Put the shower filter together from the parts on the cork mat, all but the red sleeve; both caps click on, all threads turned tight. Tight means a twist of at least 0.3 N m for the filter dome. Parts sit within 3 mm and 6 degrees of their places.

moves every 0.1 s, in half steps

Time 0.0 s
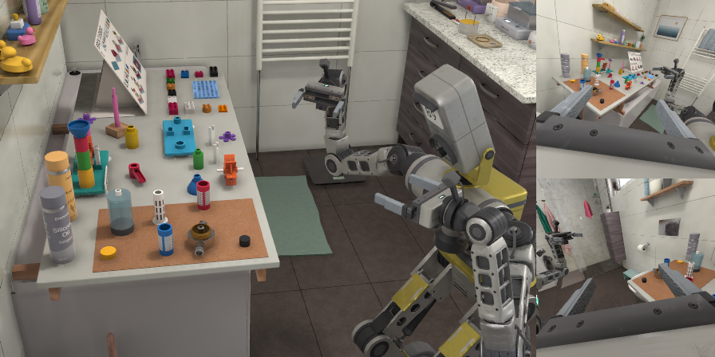C530 R537683662467507406406492533110e567751709 L572673541432507573573500568110e628737487

hold
R500498500 L500498500
R500490500e500490500 L500490500e500490500
R500480500e500480500 L500480500e500480500
R500470500e500470500 L500470500e500470500
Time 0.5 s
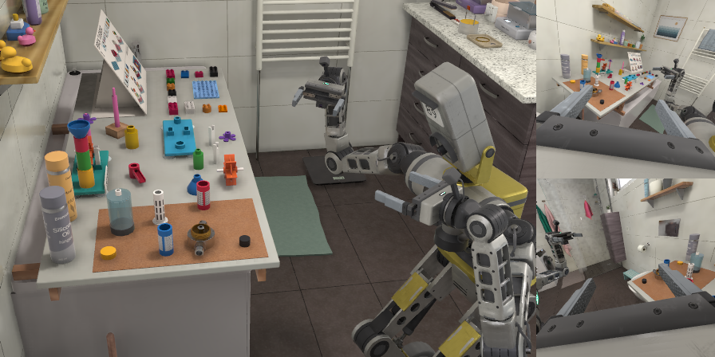C530 R537681662467507406406492533110e567748710 L572670541432507573573500568110e628735487

R500462500e500462500 L500462500e500462500
R500454500e499454503 L500454500e497454499
R500452500e499452503 L500452500e497454499
R500454500e499454503 L500454500e500456500
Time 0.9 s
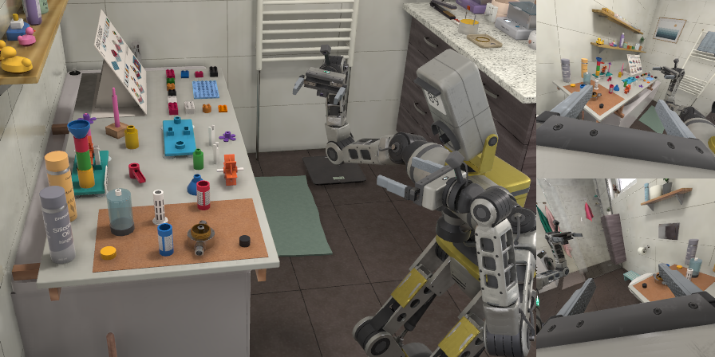C530 R537671662467507406406492533110e566739710 L572660541432507573573500568110e627725487

R500458500e500458500 L500458500e500458500
R500458500e500458500 L500458500e500458500
R500458500e500458500 L500458500e500458500
R500460500e500460500 L500460500e500460500
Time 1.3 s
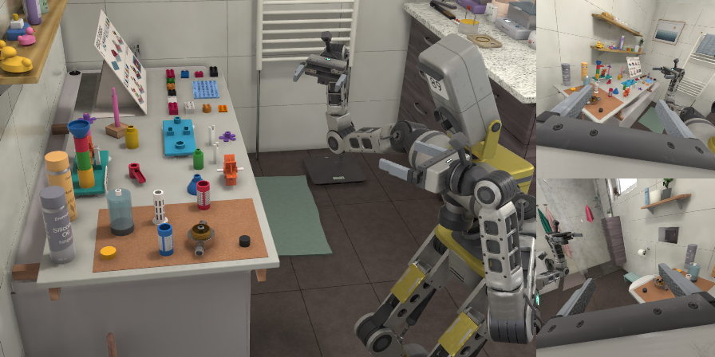C530 R537662662467507406406492533110e566729710 L572651541432507573573500568110e627715487

R500460500e500460500 L500460500e500460500
R500462500e500462500 L500462500e500462500
R500464500e500464500 L500462500e500464500
R500464500e500464500 L500464500e500464500
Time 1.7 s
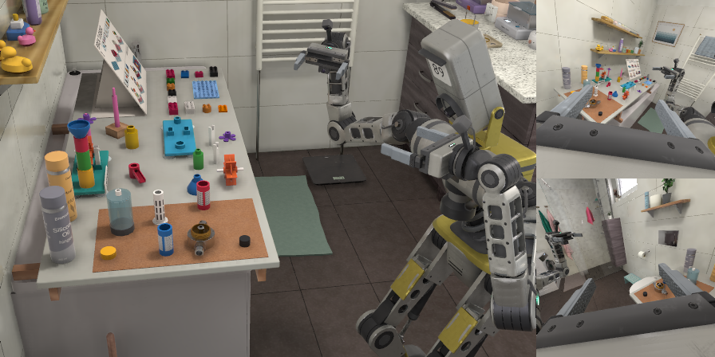C530 R537653662467507406406492533110e566721710 L572642541432507573573500568110e627707487

R500464500e500464500 L500464500e500464500
R500464500e499464498 L500464500e500464500
R500462500e500462500 L500462500e500462500
R500464500e502464499 L500464500e502464499
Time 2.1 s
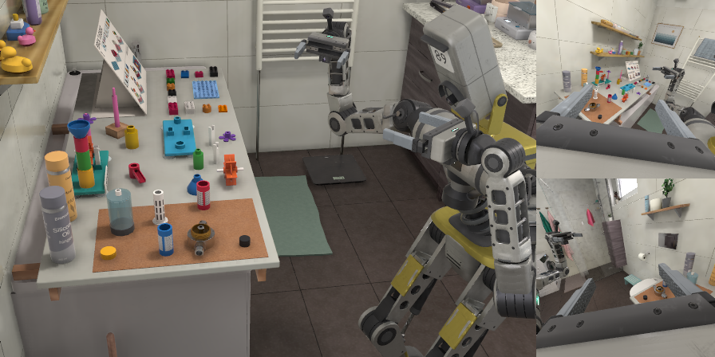C530 R537645662467507406406492533110e566712710 L572634541432507573573500568110e627699487

R500464500e502464499 L500464500e502464499
R500462500e499462498 L500462500e500462500
R500460500e500460500 L500460500e500462500
R500460500e500460500 L500460500e500460500
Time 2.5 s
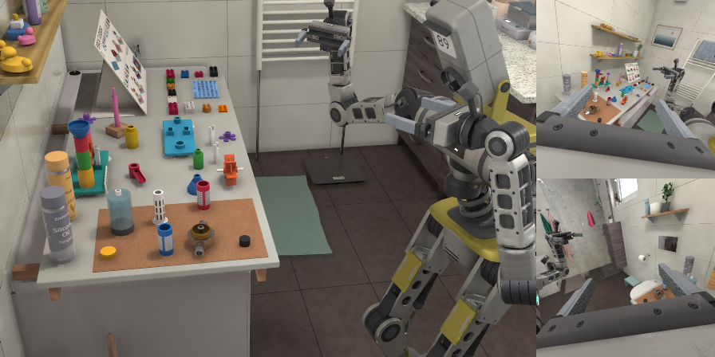C530 R537636662467507406406492533110e566704710 L572626541432507573573500568110e627690487

R500460500e500462500 L500460500e500460500
R500462500e500462500 L500462500e500462500
R500466500e501466497 L500466500e503466501
R500474500e500472493 L500474500e506472501
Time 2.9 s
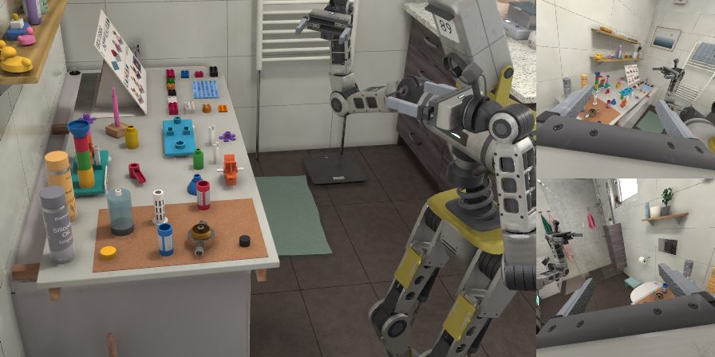C530 R537628662467507406406492533110e566695710 L572617541432507573573500568110e627682487

R500484500e501482494 L500482500e504482502
R500492500
hold
L500500500
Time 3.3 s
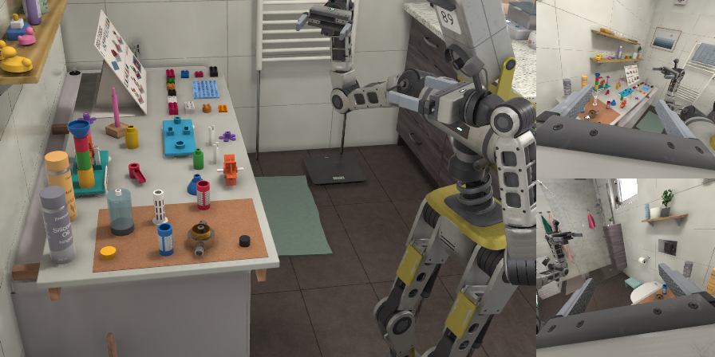C530 R537626662467507406406492533110e567693709 L572615541432507573573500568110e628680487

hold
hold
hold
B507500499
B518500499
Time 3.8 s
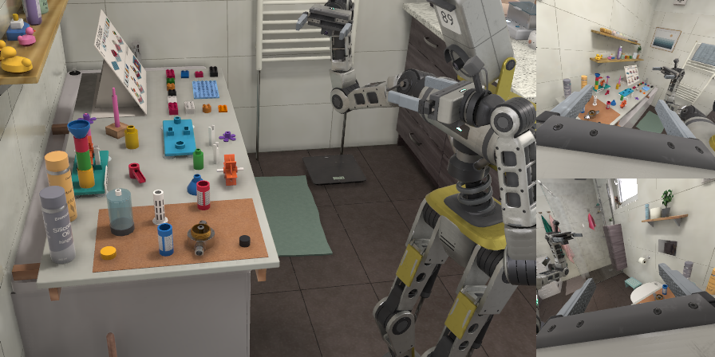C530 R537626662467507406406492533110e566693709 L572615541432507573573500568110e627680487

B531500498
R493502497 B542500497
B551500496
B558500495
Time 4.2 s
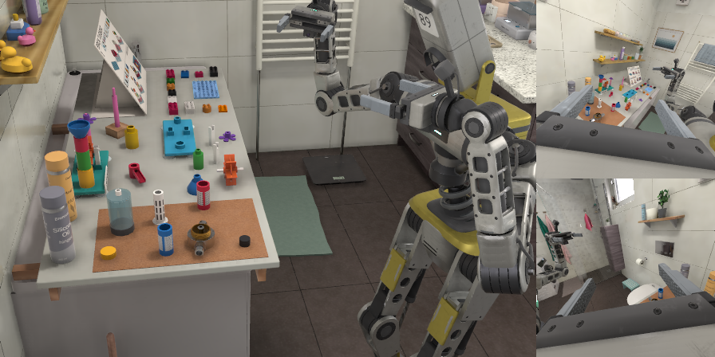C530 R522626656466507406406492534110e551693703 L555615534433507574574500567110e610680479

B562499495
B563499495
B562500495
B557500495
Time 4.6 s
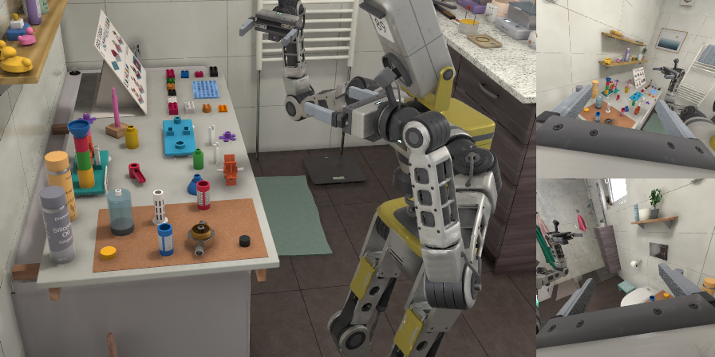C530 R497626646464507407407492535110e527693693 L528615524434507575575500566110e583680469

B550500496
B542500497
B531500498
B519500498
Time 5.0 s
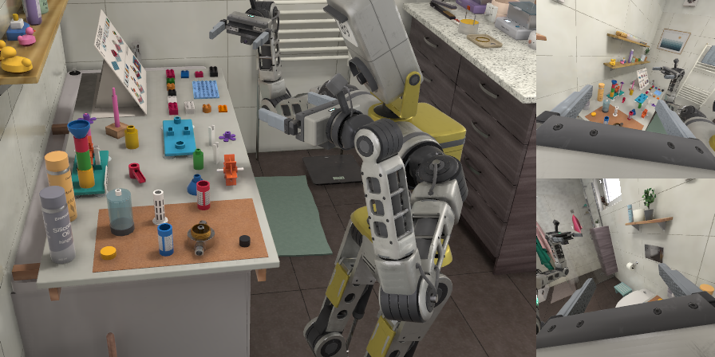C530 R479626639463507407407492536110e511693686 L510615517435507575576500565110e564680461

hold
hold
hold
hold
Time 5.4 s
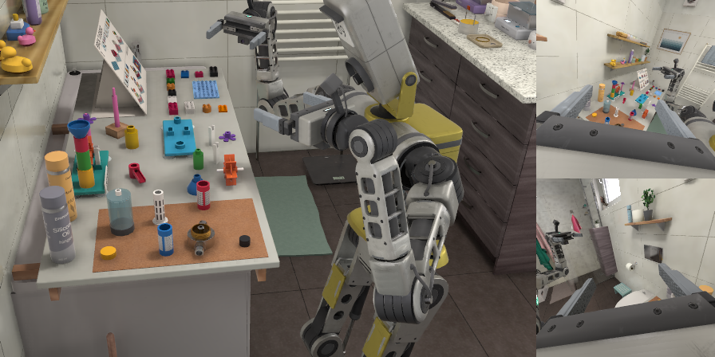C530 R479626639463507407407492536110e510693685 L509615517435507576576500565110e563680461

hold
hold
hold
R485518498503504498497
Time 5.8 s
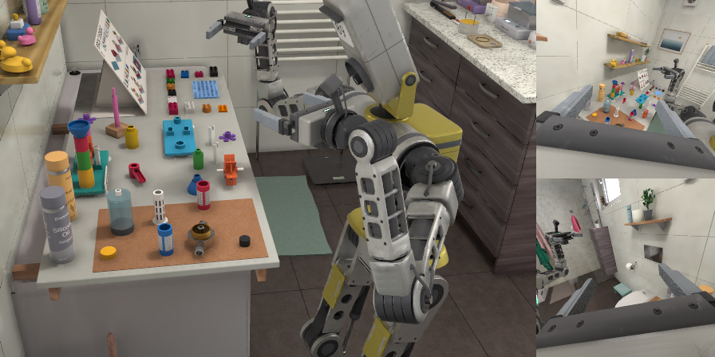C530 R479626639463507407407492536110e510693685 L509615517435507576576500565110e563680461

R463538495507508493491
R444560491511510488500
R431576489515514486494
R427586490516516485500
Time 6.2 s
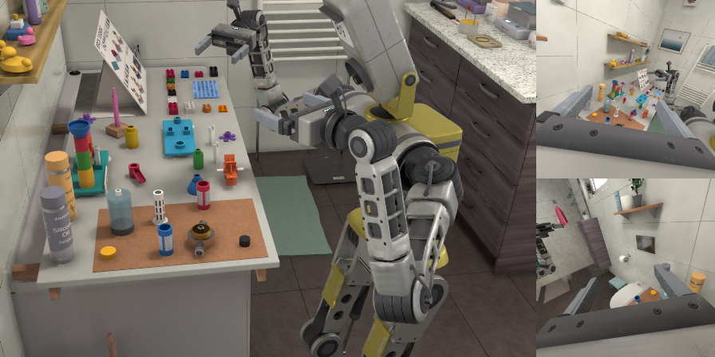C530 R467638637457517411410496543095e512698684 L509615517435507576576500565110e563680461

R429588489516516485495
R430590488518516484500
R434592485518518484494
R439594482516518485500
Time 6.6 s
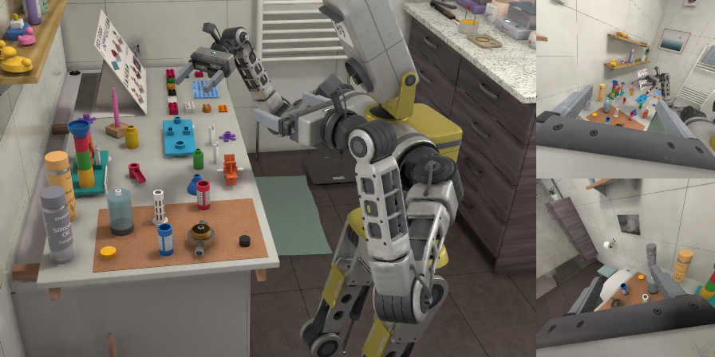C530 R452658634450534421415500553084e515702683 L509615517435507576576500565110e562680461

R445596481516516485494
R451598479515516483500
R454600477515518483493
R461602475518518484500
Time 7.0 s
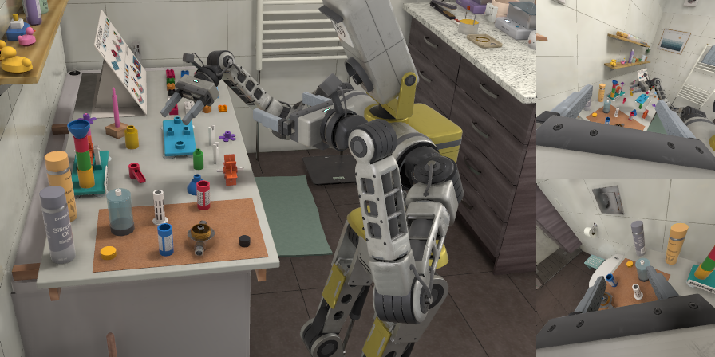C530 R440680629446550432423503564071e518704683 L509615517435507576576500565110e563680461

R468604476518518484493
R476604477520518483500
R483606478519520481492e496506493
R492606477520522480500e494512487
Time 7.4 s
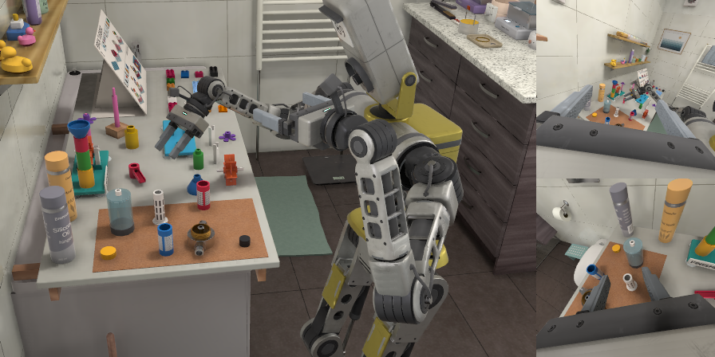C530 R435703624445566448433503574056e518705683 L509615517435507576576500565110e562680461

R500604478520520480497
R504582483516516485500
R505558490512512490500
R504528495
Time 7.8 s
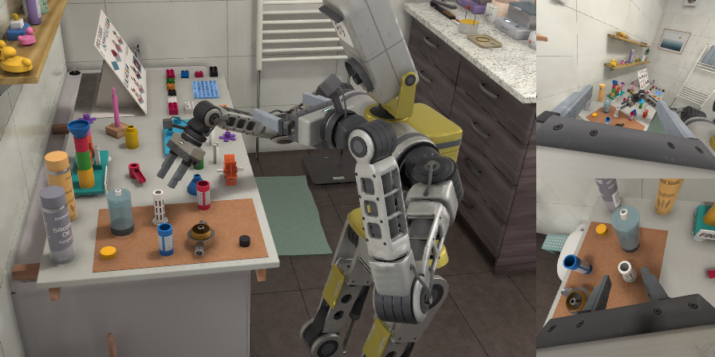C530 R435722620448578464443500582053e517707680 L509615517435507576576500565110e563680461

R502508499502502499500
hold
hold
R490514492
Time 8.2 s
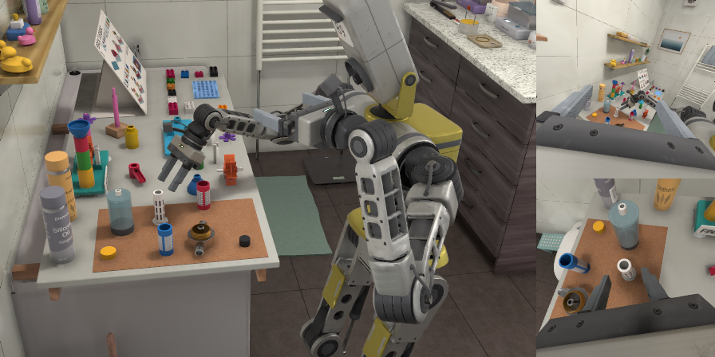C530 R435723620448578465444500583053e517707680 L509615517435507576576500565110e563680461

R481528486499500498500
R475540483
R471544481
R476538482
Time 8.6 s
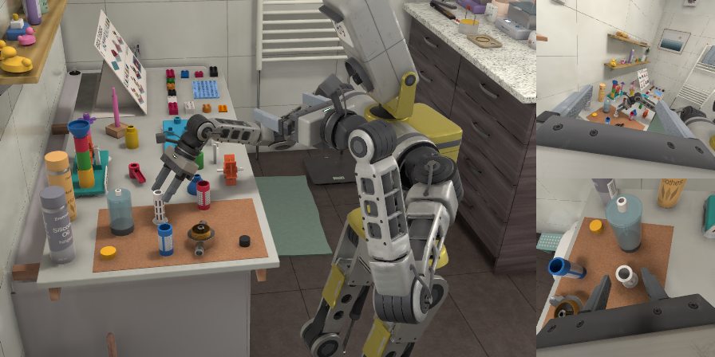C530 R430731616449579465444501583053e514710675 L509615517435507576576500565110e563680461

R482528487
R491514494
R497504499
hold
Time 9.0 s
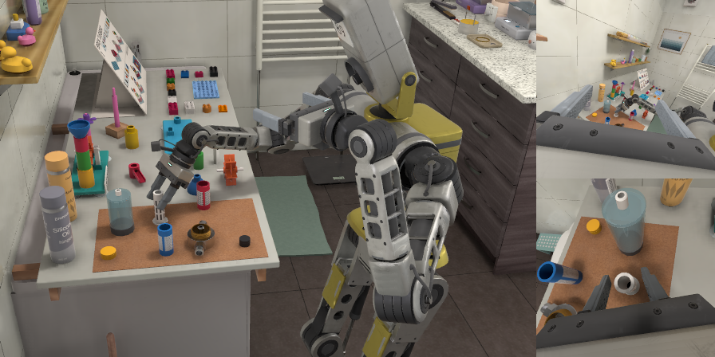C530 R428735615449579465444500583053e513711673 L509615517435507576576500565110e563680461

R500500500500500500466
R500500500
hold
hold
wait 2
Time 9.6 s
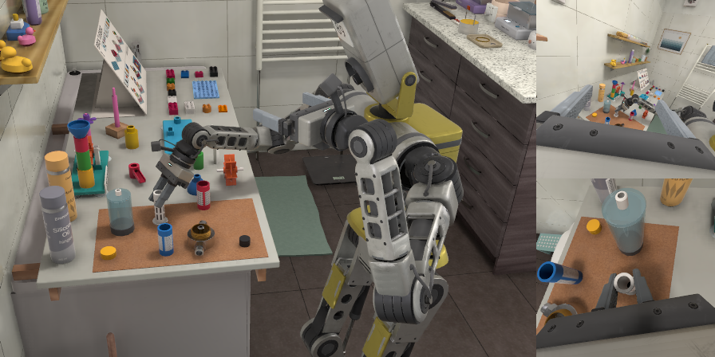C530 R428735615449579465444501583026e513711673 L509615517435507576576500565110e563680461

R504478500501498502490
R512456492501496502500
R535442473500490500500
R561440451500480500500e492492503
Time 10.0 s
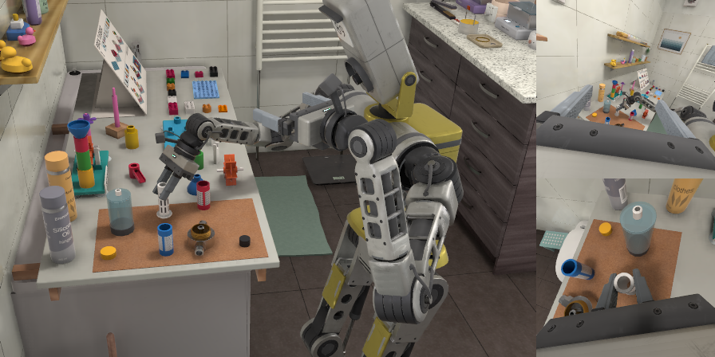C530 R433725611451578462439500579026e512709674 L509615517435507576576500565110e563680461

R574442441500476500500e492496498
R580450437500474500500e490496495
R584468434500472500500e493500493
R584486434499470498500e495506489
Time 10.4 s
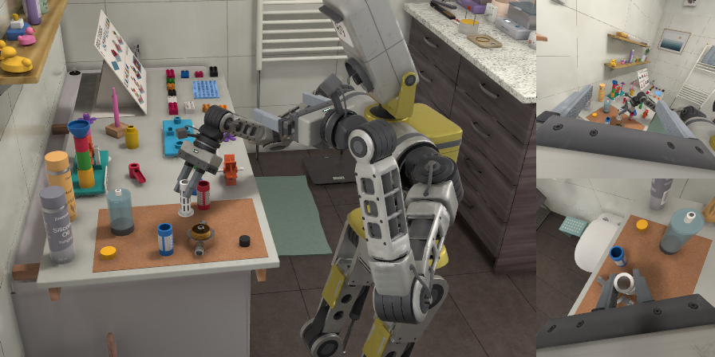C530 R451716597459578453424499566026e511709673 L509615517435507576576500565110e562680461

R568504447499476498500
R546518464500484500500
R523516480500492500500
R508504495499496498500
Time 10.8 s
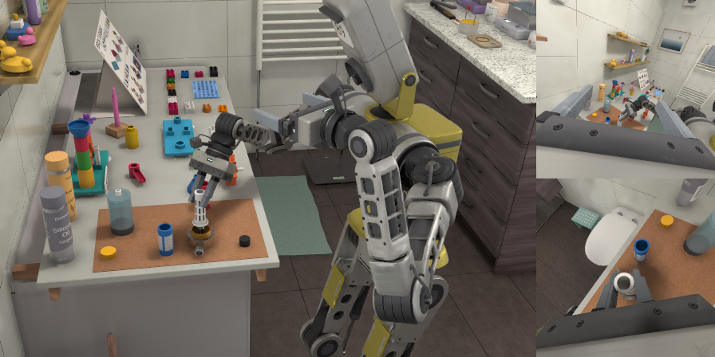C530 R460719590464578449418500557026e511711672 L509615517435507576576500565110e562680461

R500500500
hold
hold
R497508499
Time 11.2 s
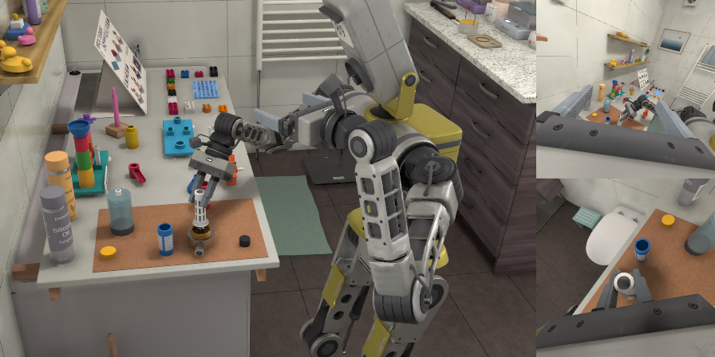C530 R460719590465579449418500557026e511711672 L509615517435507576576500565110e562680461

R497516499
R499518498499500498500
R500516500
R500516500
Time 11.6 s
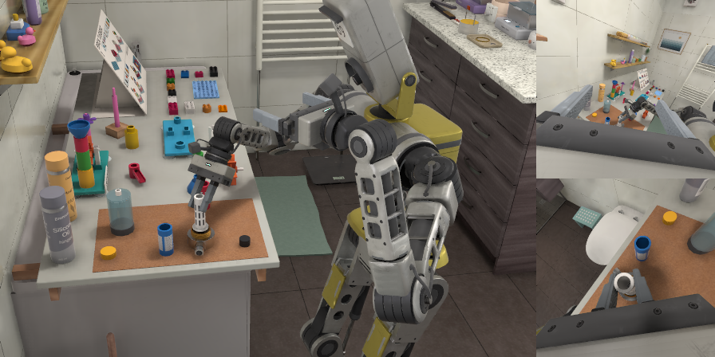C530 R459722590465578448418501557026e513712672 L509615517435507576576500565110e562680461

R501520502502500499500
R501528502
R500532504503500498500
R502534503
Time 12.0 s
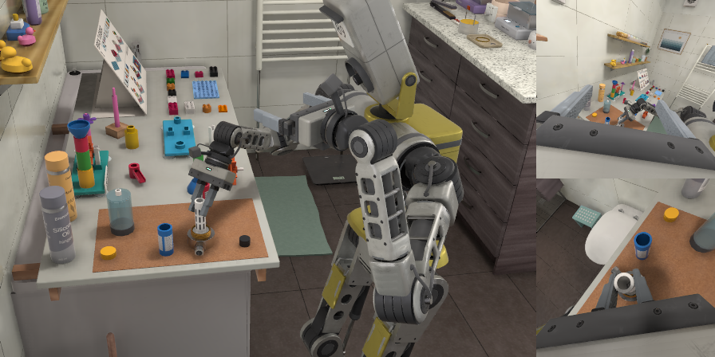C530 R460726590466578448418501557026e515713673 L509615517435507576576500565110e562680461

R502534503505502497500
R503534505
R503540505506500494500
R503542505
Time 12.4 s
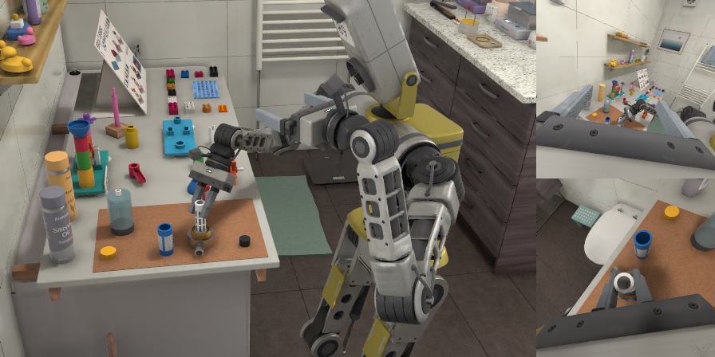C530 R460727590465578449418501557026e516713673 L509615517435507576576500565110e563680461

hold
hold
R502532503504500495500
R499522503503500498500
R499514503
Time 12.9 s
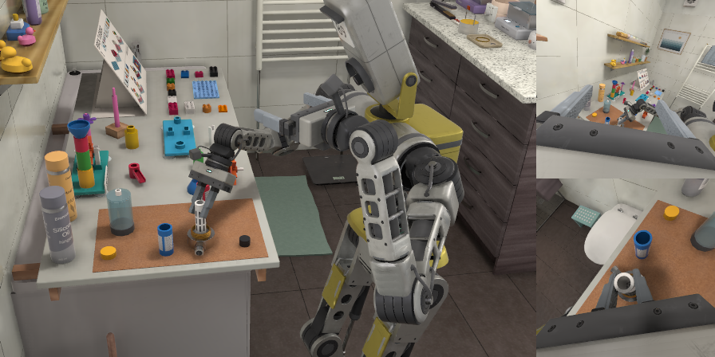C530 R460727590465578449418501557026e515713673 L509615517435507576576500565110e563680461

R498506501502500499500
R498502501
R497500499500500500527
hold
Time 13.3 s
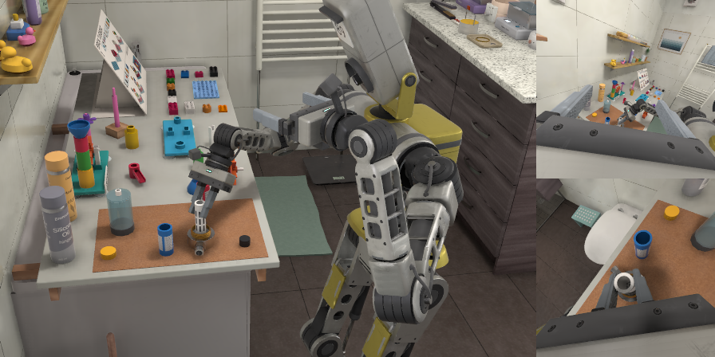C530 R459727590465578449418501557042e515713673 L509615517435507576576500565110e562680461

hold
hold
R501498502
R506484510
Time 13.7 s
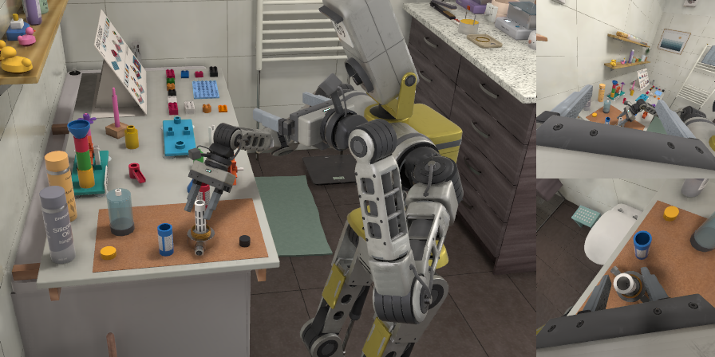C530 R459726590465578449418501557053e515713673 L509615517435507576576500565110e562679461

R512466519
R510442522500492500500e488476515
R501426521500484500500e473470510
R484436508500476500500
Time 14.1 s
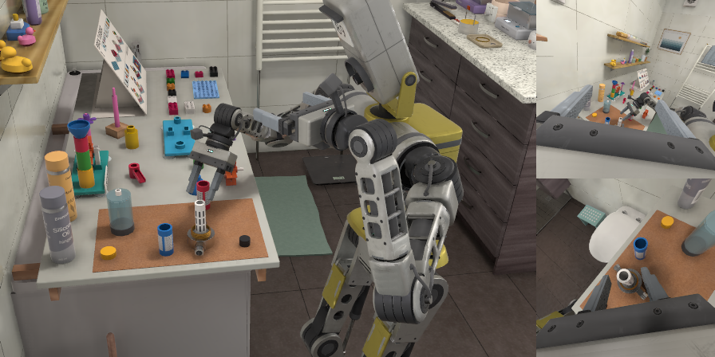C530 R460713595469578446414501550053e512708676 L509615517435507576576500565110e562679461

R462458493500468500503
R450472485500466500500
R446480482500466500500
R450494485501466502500
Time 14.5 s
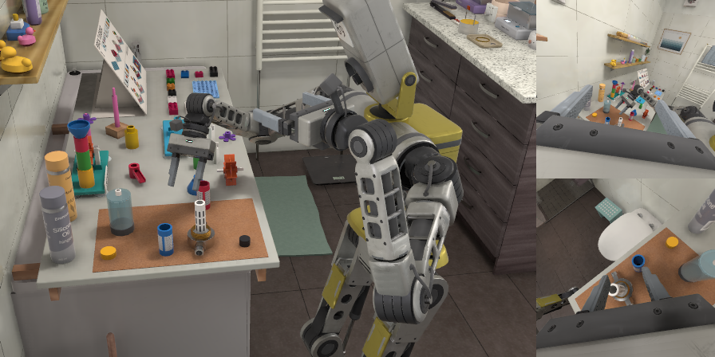C530 R450707591484579440404501526056e501703670 L509615517435507576576500565110e562679461

R455508486501466502503
R464522488500466500500
R469532492500466500500
R474542493501466502500
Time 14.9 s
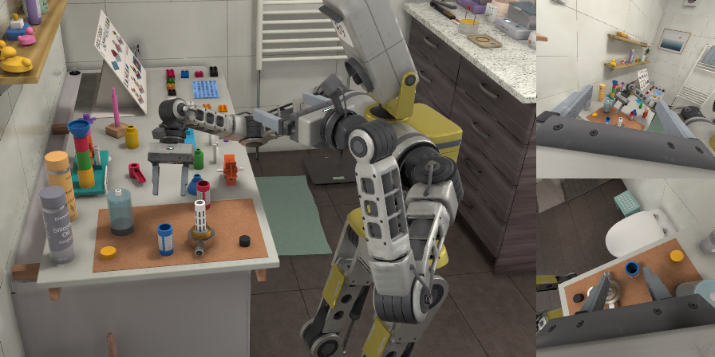C530 R442713589500579438400501500059e494701663 L509615517435507576576500565110e563679461

R477548493499466503503
R481554496499466503500
R486556497501468502500
R489546498500474500500
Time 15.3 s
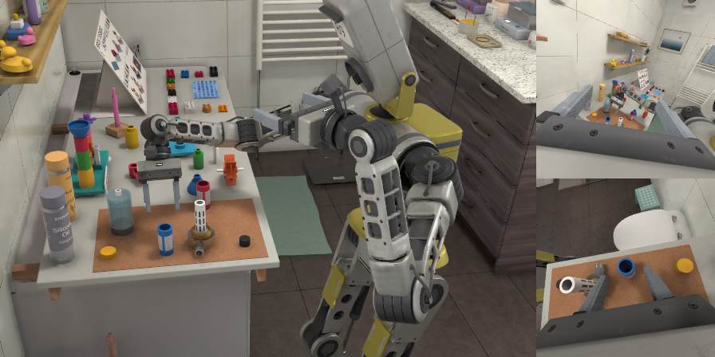C530 R438724588515579440403500475062e490701656 L509615517435507576576500565110e563679461

R492532498500482500500
R497516499
hold
hold
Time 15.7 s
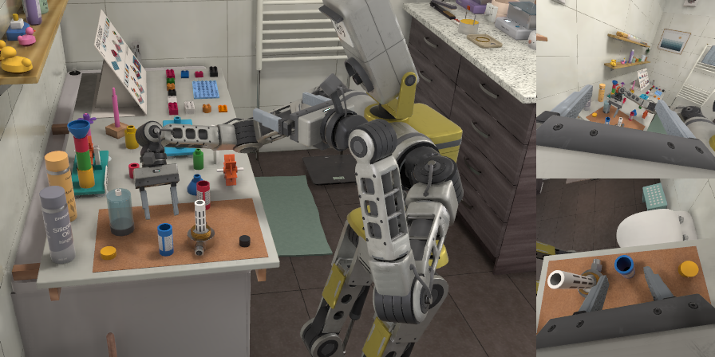C530 R437727588519579441405500470062e489701653 L509615517435507576576500565110e563679461

hold
R502514489
R507528477
R511540469e509522480
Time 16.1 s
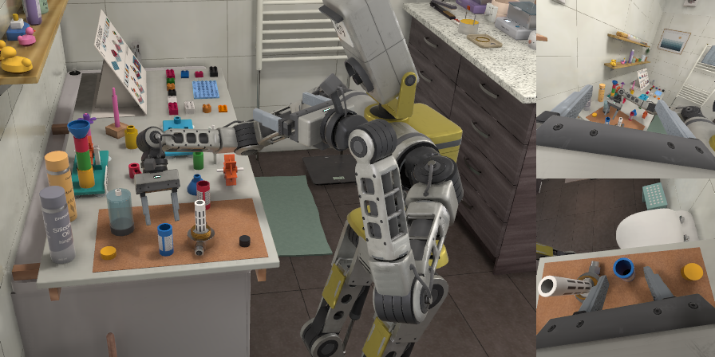C530 R438731585518579441405500470062e490702652 L509615517435507576576500565110e563680461

R512544466e509524477
R509538470
R506530480
R502516489
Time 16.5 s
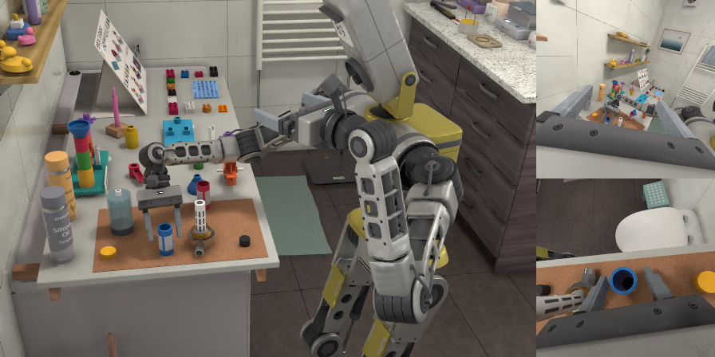C530 R440739579518579441405500470062e491706648 L509615517435507576576500565110e563680461

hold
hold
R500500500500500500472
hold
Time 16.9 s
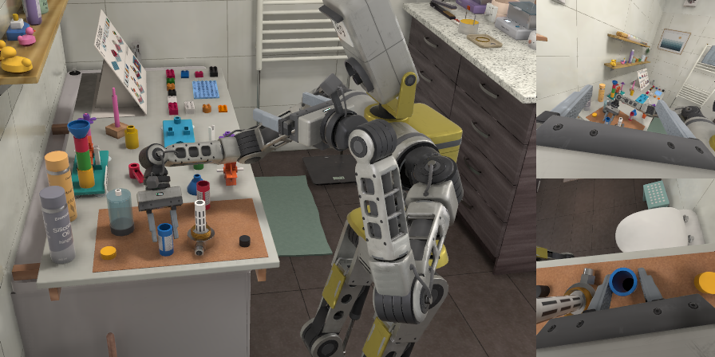C530 R440739579518579441405500470037e491706648 L509615517435507576576500565110e563680461

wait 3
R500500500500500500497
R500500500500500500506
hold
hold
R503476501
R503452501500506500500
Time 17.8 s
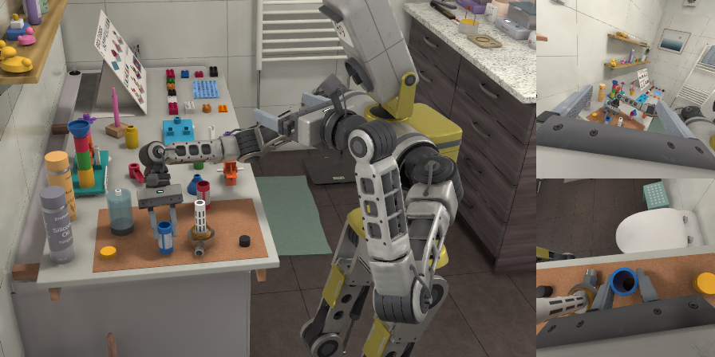C530 R440735579518579441404500471037e491706649 L509615517435507576576500565110e563680461

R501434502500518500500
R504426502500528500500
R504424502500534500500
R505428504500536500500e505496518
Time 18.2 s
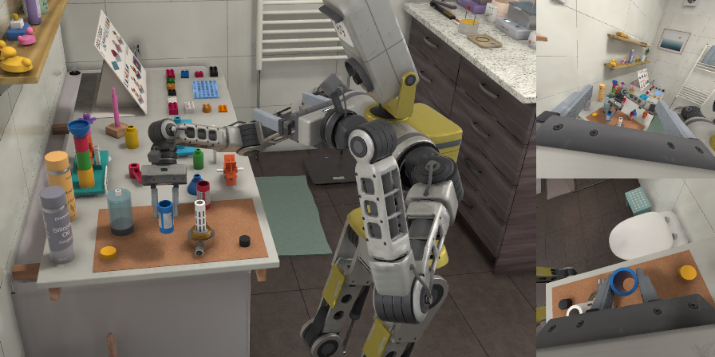C530 R441720579504579439400500493037e491703654 L509615517435507576576500565110e563680461

R506432506500536500500
R512436507500536500500
R516442511499536498500
R523450514499536498500
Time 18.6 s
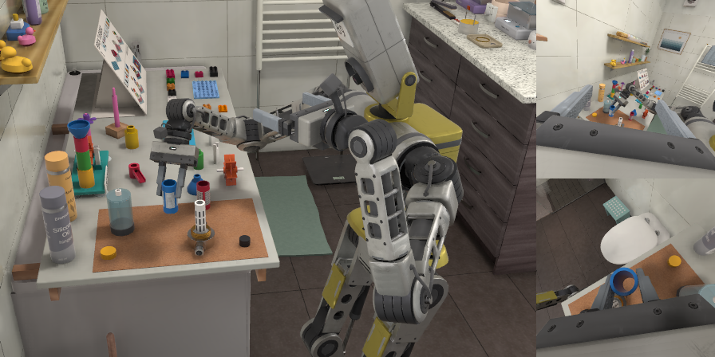C530 R444706582487579440402500520037e492702658 L509615517435507576576500565110e563680461

R533462519500536500500
R544476524500538500500
R552492529499536498500e533512536
R553502530499534498500e536514534
